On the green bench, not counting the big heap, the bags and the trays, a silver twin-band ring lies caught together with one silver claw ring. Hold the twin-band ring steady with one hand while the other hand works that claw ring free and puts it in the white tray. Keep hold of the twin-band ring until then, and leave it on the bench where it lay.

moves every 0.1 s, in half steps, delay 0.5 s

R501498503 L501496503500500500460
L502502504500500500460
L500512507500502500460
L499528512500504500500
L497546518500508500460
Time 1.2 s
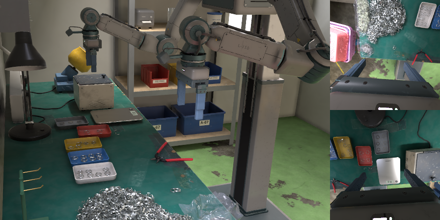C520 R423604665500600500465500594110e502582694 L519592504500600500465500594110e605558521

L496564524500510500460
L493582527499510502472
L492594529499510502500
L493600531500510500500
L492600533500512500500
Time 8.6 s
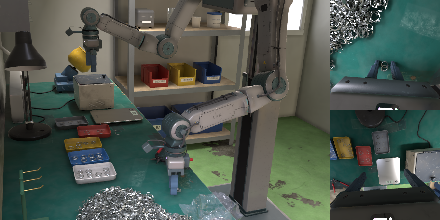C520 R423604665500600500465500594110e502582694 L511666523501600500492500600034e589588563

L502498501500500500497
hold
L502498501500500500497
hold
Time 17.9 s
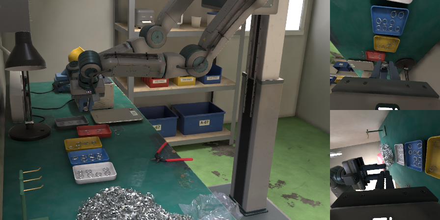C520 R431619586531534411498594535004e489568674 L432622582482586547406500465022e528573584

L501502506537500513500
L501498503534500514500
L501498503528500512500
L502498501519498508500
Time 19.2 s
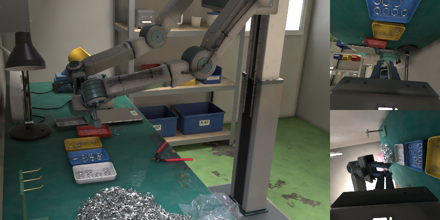C520 R431619586531534411498594535004e489568674 L432624584471558576406500465022e530572574

L521534459476504493500
L522536457465506490500
L524536458456508489500
L525536457455508488500
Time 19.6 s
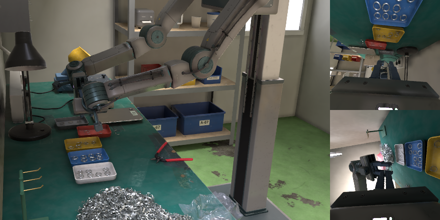C520 R431619586531534411498594535004e489568674 L433627581471558576406500465022e530572572

L528534456455508488500
L529534454455508488500
L528534456455508488500
L525536457455508488500
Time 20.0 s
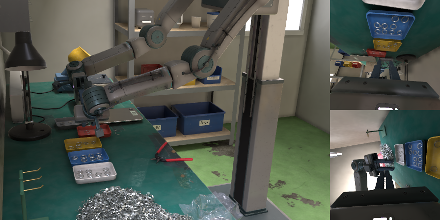C520 R431619586531534411498594535004e489568674 L436633573475568569406499467022e530571570

L525538461455508488500
L522540462455508488500
L522540462455508488500
L519540462456508489500
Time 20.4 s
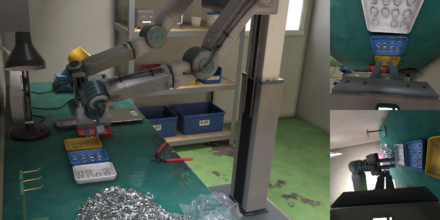C520 R431619586531534411498594535004e489568674 L440640565484586549404498472022e531573572

L517536468465506490500
L515532471476504493500
L512522479
L508514488
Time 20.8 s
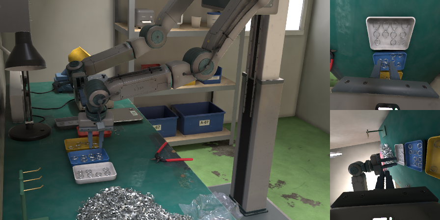C520 R431619586531534411498594535004e489568674 L445647558493597524403498478022e532574576

L506506495
L504500498499500502500
hold
L503496502
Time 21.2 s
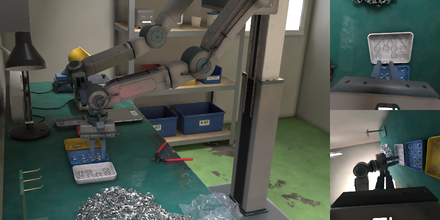C520 R431619586531534411498594535004e489568674 L448655551500600502402500482022e530574579

hold
hold
L499504502
L496510502
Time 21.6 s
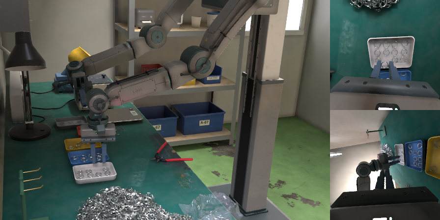C520 R431619586531534411498594535004e489568674 L448657549500600500402500482022e530573578

L494514501
L496514502
L497514501
L499514502
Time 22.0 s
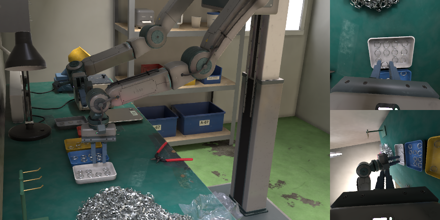C520 R431619586531534411498594535004e489568674 L449657550500600500402500482022e530574579

L502514501
L502512501
L502510501
L502506501500500500510
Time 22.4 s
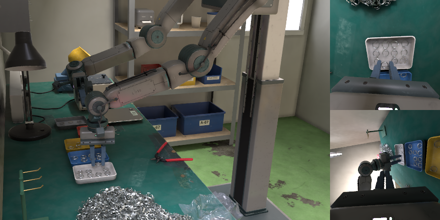C520 R431619586531534411498594535004e489568674 L448660550500600500402500482022e528571578

L502502501500500500507
hold
hold
hold
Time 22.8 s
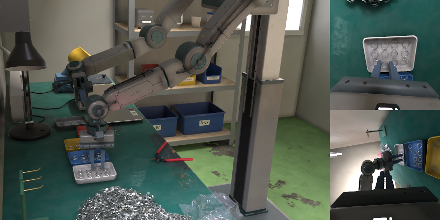C520 R431619586531534411498594535004e489568674 L447663550500600500402500482022e525569577

hold
hold
hold
hold
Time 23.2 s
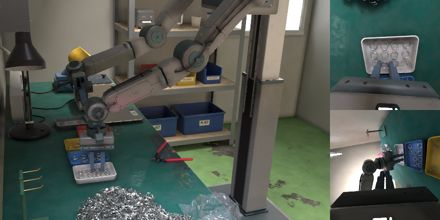C520 R431619586531534411498594535004e489568674 L447664550500600500402500482022e524568576

hold
L504494501
hold
hold
L503496502
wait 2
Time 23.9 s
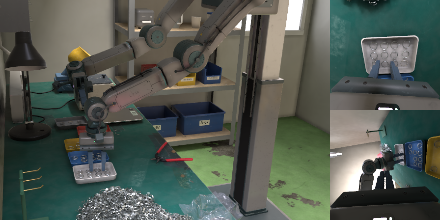C520 R431619586531534411498594535004e489568674 L447664549500600500402500482029e524568576

L502486504
L501474506
L500458507
L498446510
L495428514503500499500
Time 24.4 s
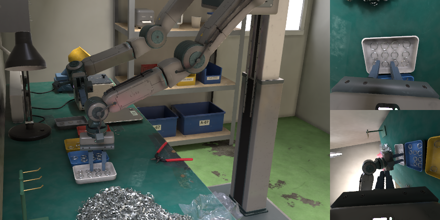C520 R431619586531534411498594535004e489568674 L447664549500600500402500482029e524568577

L493414517506498499505
L490402518510496500500
L489398519516494499500
L485396519520492499500
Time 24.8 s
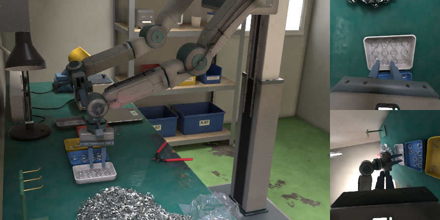C520 R431619586531534411498594535004e489568674 L447658550500600500402500482029e528572578

L482396519522492500500
L479400527522492500500
L475406539520492499500
L471422560520492499500
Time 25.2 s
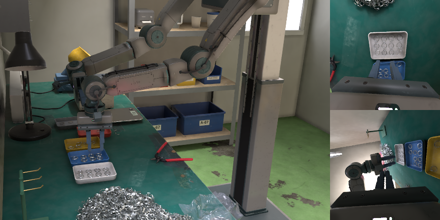C520 R431619586531534411498594535004e489568674 L445645553500600504402501481029e530574580

L470444579521492498500
L471468587521492498500
L475484582520494499500
L482496568516494501500
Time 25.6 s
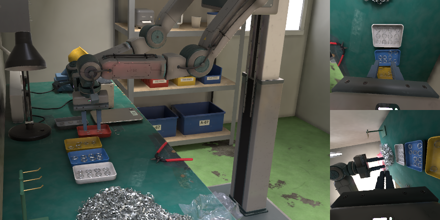C520 R431619586531534411498594535004e489568674 L442627557499599517403503476034e528572578

L489500551512496501500
L493500534
L496500524
hold
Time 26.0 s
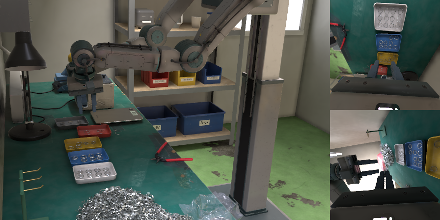C520 R431619586531534411498594535004e489568674 L436618570499596529404508472034e523569581

hold
hold
hold
hold
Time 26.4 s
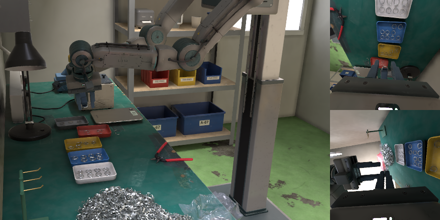C520 R431619586531534411498594535004e489568674 L433618579498594535405509470034e522568585

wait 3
L499500504
L499502509
L498504513
L498504513
L497504515
L497502515
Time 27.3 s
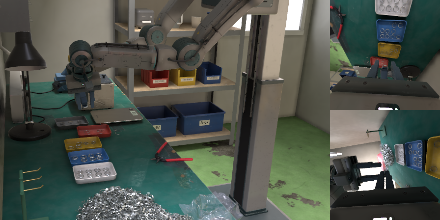C520 R431619586531534411498594535004e489568674 L433618580498594535405509470034e521568586

L498500510
L500500507500498500500
hold
hold
